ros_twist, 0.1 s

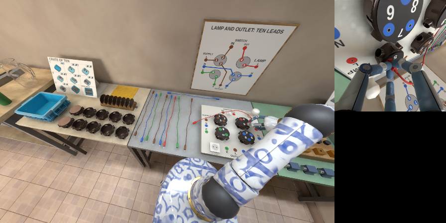R 512 -293 90, 41 49 -77, 39 67 63, 4, tips 0 -5 142, 11 6 145, -11 6 145. Base. Head 12 52. Camera 12 167 716, 61 12 -78, 20 -98 0

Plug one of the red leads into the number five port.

twist: {linear: {x: -0.001, y: -0.003, z: 0.018}, angular: {x: 0.00, y: 0.00, z: 0.00}}
gripper: {position: 0.000}
thumb: {thumb_x: 0.000, thumb_y: 0.013, thumb_z: -0.005}
index: {index_x: 0.140, index_y: 0.050, index_z: 0.090}
middle: {middle_x: -0.140, middle_y: 0.050, middle_z: 0.080}
cmd_vel: {linear: {x: 0.000, y: 0.000}, angular: {z: 0.00}}
head: {pan: 0.00, tilt: 0.00}
